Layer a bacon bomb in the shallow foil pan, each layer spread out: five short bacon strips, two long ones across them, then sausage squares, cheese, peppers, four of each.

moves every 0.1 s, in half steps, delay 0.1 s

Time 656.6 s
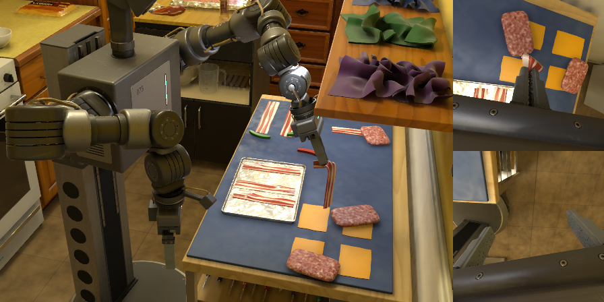C531 R472707484500600500503500400110e416622463 L562688546536591477475486404004e529618622

L441528506505502535500
L443534511507502534500
L444540513510504535500e504514494
L445542515510504535500e504516489
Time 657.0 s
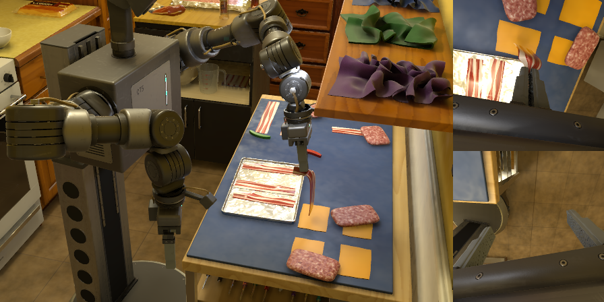C531 R472707484500600500503500400110e416622463 L550694546513597480477483404004e531622620

L443544516511504532500e509526491
L439552515510502531500e515538495
L439558515508502527500
L437560516507502523500
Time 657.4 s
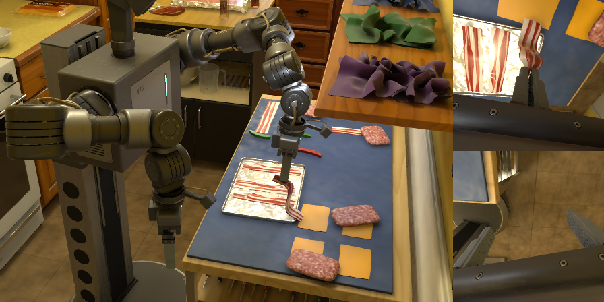C531 R472707484500600500503500400110e417622463 L538704549489599487478485404004e532627619

L434560515506502517500
L432560516507500510500
L434554515510500507500
L438548514512502503500
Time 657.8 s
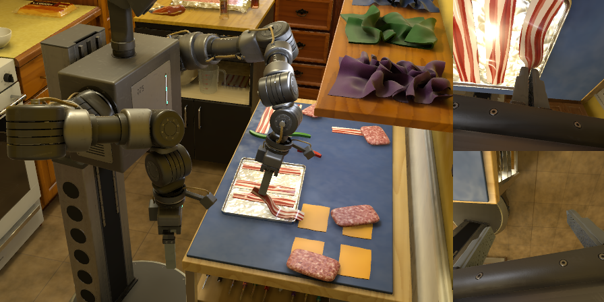C531 R472707484500600500503500400110e416622463 L524717552476597492479487403004e536637619

L448540511512502501500
L460530510511502499500
L470520507510502498500
L480514505510502498523
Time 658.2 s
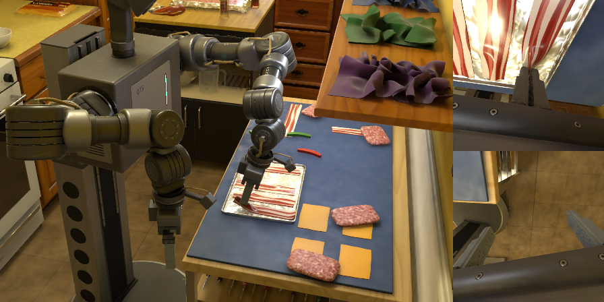C531 R472707484500600500503500400110e417622463 L513725554475597500478495402004e535642614

L490506502
hold
L501500502
hold
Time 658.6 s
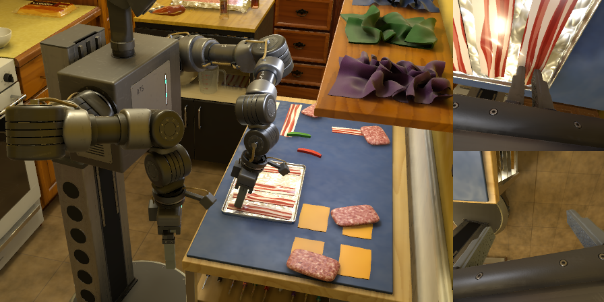C531 R472707484500600500503500400110e417622463 L510727555476597505478499403019e533643611

hold
hold
hold
L502474504e495472503
L507450510502500499503e493446514
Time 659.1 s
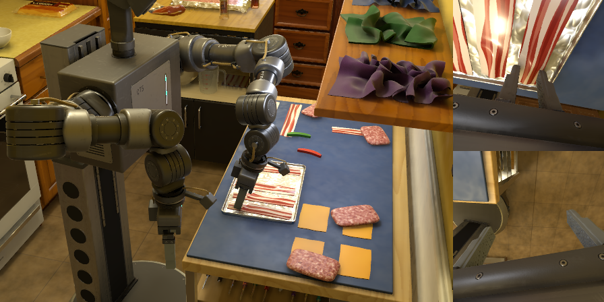C531 R472707484500600500503500400110e417622463 L510727555476597505478499403027e533643611

L523448529501500497500e505442533
L541466554500500496500
L559484574498500492500
L566496584498500490500
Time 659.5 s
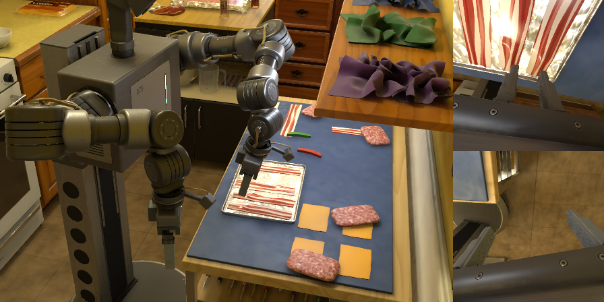C531 R471707484500600500503500400110e417622463 L515718561478597505478500403030e534633618

L570500589498500490500
L568500588497500488500
L567500586497500488500
L567502586497500488500
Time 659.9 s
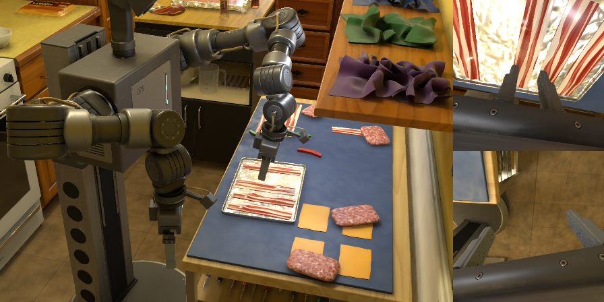C531 R472707484500600500503500400110e417622463 L529718579485599503478500402030e543630636

L570502589499500489500e518488585
L570502589499500489500e513488584
L569502587499500487500e510490586
L569502587497500488500
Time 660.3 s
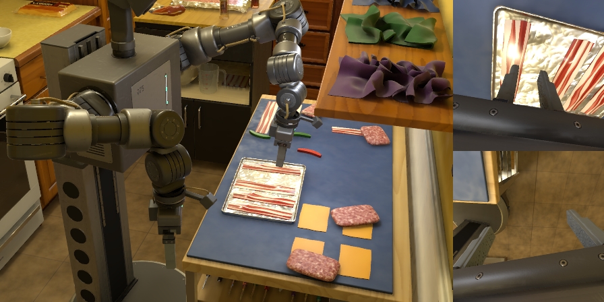C531 R472707484500600500503500400110e416622463 L543718597493600501478500403030e547628654

L569502587497500488500
L569500587499500487500
L569502587499500487500
L569502587499500487500e494502580
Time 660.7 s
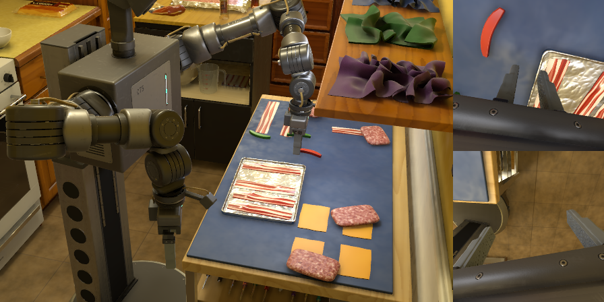C531 R472707485500600500503500400110e416622463 L558719615502600499478499403030e548628673

L569502587497500488500e489502580
L569500585497500488500
L569502587499500487500
L569502587499500487500
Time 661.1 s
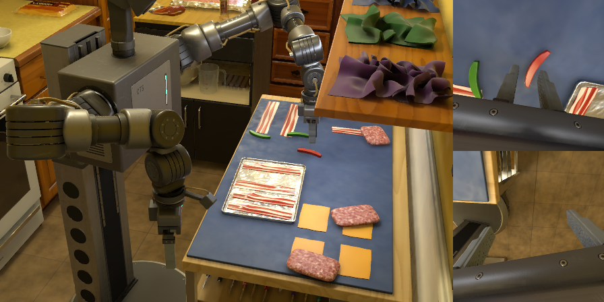C531 R472707484500600500503500400110e417622463 L572719633510599497477499403030e546629690

L569500587499500487500
L568500588497500488500
L567500586497500488500
L565502582498500490500
